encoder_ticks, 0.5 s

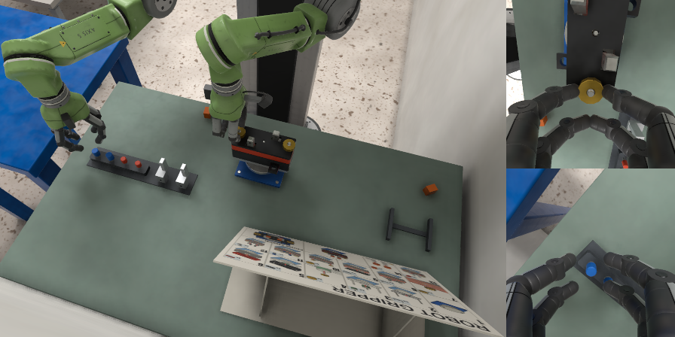R joints 18 1 35 66 135 127 -20, 498 -337 880, 0 0 -100, -72 70 0, 29, tips 19 -23 146, 18 22 146, -18 22 147, -18 -23 147. L joints -31 -15 45 83 120 147 -25, 398 11 927, 0 0 -100, 100 7 0, 22, tips 19 18 146, 18 -19 146, -18 -6 141, -18 5 141. Torso joints 800. Base. Camera 834 206 1603, -46 -15 -88, -30 95 -1
2257,2060,2450,2795,3580,3497,1825,29,19,-23,146,18,22,146,-18,22,147,-18,-23,147,1701,1875,2558,2991,3417,3724,1762,22,19,18,146,18,-19,146,-18,-6,141,-18,5,141,800,0,0,2048

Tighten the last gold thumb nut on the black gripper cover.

2257,2061,2450,2794,3580,3497,1825,29,18,-23,146,18,23,146,-18,23,146,-18,-23,146,1704,1890,2537,3002,3411,3732,1848,25,19,21,146,18,-20,146,-18,-8,141,-18,7,141,800,0,0,2048
